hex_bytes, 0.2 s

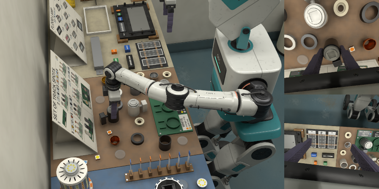R 122 1155 1549, 0 100 0, 9 0 -100, 128. L -139 1361 1143, -7 100 -1, 19 0 -98, 54. Base. Camera 1422, 0 74 68, 100 0 0

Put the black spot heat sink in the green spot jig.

8008008008008008000008307FC65E800800800A5C800800800
